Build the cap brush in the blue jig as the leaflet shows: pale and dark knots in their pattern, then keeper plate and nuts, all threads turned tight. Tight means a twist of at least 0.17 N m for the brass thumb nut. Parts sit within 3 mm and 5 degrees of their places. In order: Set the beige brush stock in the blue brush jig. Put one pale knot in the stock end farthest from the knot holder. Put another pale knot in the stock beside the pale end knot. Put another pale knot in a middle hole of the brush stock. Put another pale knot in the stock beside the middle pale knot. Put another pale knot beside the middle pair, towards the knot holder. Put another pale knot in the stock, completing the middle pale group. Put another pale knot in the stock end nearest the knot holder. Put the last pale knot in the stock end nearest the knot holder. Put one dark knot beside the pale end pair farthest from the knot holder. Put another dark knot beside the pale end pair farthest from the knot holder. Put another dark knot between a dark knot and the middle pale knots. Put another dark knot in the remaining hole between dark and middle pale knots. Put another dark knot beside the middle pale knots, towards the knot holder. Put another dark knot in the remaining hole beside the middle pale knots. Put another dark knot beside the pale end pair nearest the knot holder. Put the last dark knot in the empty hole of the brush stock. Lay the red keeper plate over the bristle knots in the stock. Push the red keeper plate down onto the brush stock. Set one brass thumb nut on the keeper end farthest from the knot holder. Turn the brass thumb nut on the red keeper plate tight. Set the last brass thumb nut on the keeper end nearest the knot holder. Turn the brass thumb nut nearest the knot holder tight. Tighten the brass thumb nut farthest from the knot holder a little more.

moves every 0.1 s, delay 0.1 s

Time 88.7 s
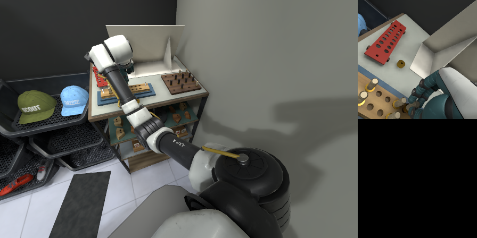C549 R442592392501600506461495592003t515538624i524556625m506557625r490542557l478541552e485594315 E454545

R500504498501500498500
R500504499
R500504499
R500504498
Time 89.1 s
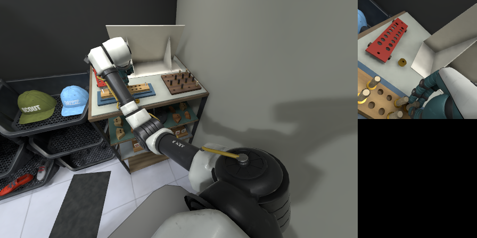C549 R442594392503600507460495592003t515538624i524556625m506557625r490542557l478541552e485595314 E454545

R500503498
R500501498
hold
Rt500507498i499496499m500495498
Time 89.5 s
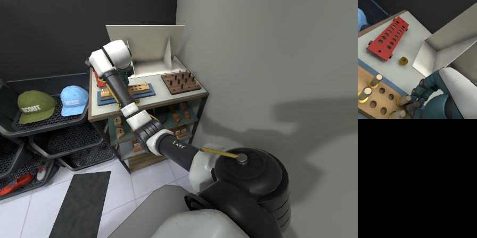C549 R442595392503600507460495592003t515538624i524556625m506557625r490542557l478541552e485596314 E454545

hold
hold
Rt500504499i499498500m500497499
Rt500501500i500500499m500499500
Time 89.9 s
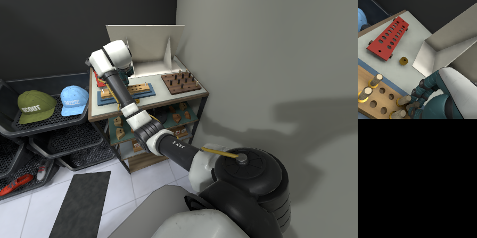C549 R442595392503600507460495592003t515538624i524556625m506556625r490542557l478541552e485596314 E454545

Rt500499500i500502500m500502500
Rt500497500i500504500m500504500
Rt500494499i500506500m500506499r500499501l500499501
Ri500506500m500506500r500500502l501498503
